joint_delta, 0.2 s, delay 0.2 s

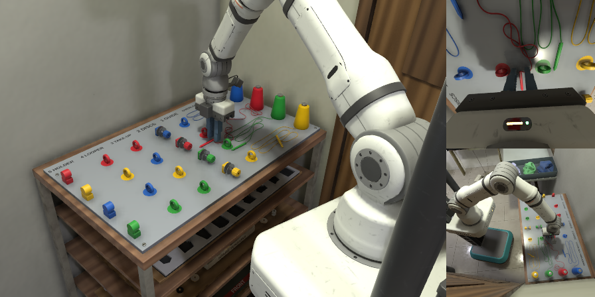R joints 2 50 94 0 36 72, 641 -20 19, 0 0 -100, -96 -27 0, 17. Torso joints 500. Base. Camera -237 520 649, 70 -46 -55, -53 -85 2

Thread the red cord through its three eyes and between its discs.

R500506497500497505483 B500500500
